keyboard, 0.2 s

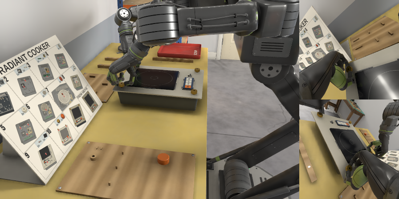R -66 437 1122, 0 100 0, 36 0 -93, 7, tips 18 31 106, 18 62 108, 7 44 65, -10 41 57, -21 40 52. L -107 438 916, 0 100 0, 100 0 2, 7, tips 18 -31 107, 18 -62 108, 6 -44 64, -10 -41 57, -21 -40 52. Base. Camera 506, 0 47 88, 100 0 0

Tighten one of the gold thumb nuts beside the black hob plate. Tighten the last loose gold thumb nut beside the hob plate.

R> a1 r1 w1 e16 x7 middle 0 1 -1 ring -1 1 -1 L> f1 w1 e16 x7 middle 0 -1 -1 ring -1 -1 0
